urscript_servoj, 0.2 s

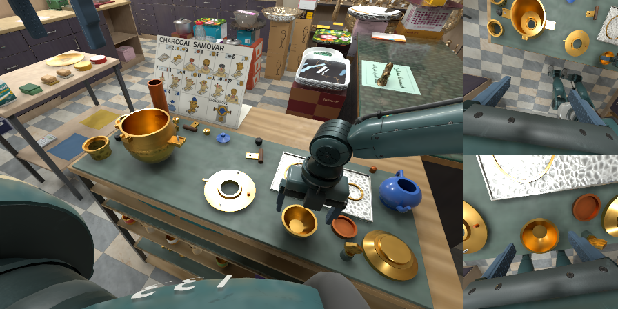R joints 110 9 -125 100 106 -57 74, 408 -17 87, 0 -1 -100, 10 -100 1, 100. L joints 10 135 10 102 138 -99 15, 318 382 436, 0 0 -100, 0 -100 0, 110. Torso joints 459. Base. Head 23 44. Camera 105 32 521, 66 28 -70, 39 -92 0
servoj([1.9117, 0.1598, -2.1868, 1.7489, 1.8553, -0.9926, 1.2968]) # right
rq_move(23) # right
servoj([0.1767, 2.3504, 0.1744, 1.7722, 2.4128, -1.7214, 0.2681]) # left
rq_move(0) # left
set_torso([0.459])
set_base([0.000, 0.000, 0.0000])
set_head([0.4056, 0.7687])

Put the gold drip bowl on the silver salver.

servoj([1.8920, 0.1320, -2.2220, 1.7333, 1.8449, -0.9515, 1.3056]) # right
servoj([0.1749, 2.3528, 0.1769, 1.7673, 2.4148, -1.7245, 0.2665]) # left
set_torso([0.457])
